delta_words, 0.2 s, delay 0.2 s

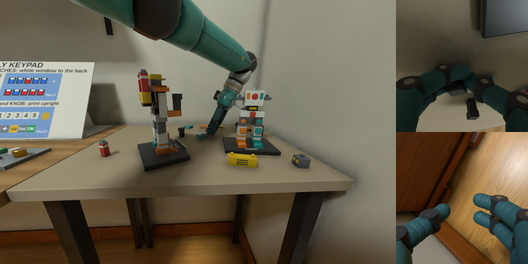R 171 663 -373, -17 78 -60, -57 42 71, 25, tips 0 -22 145, 12 21 147, -12 21 147. L 45 133 449, -42 91 -2, -26 -14 -96, 1, tips 0 9 143, 12 1 140, -12 -19 147. Base. Head 16 17. Camera 938, 0 29 96, 100 0 0

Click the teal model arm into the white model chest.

R open 1t500501500i500500500m500500500 L up 12 close 1t500488495i500499501m500521492 B500500500 E500500
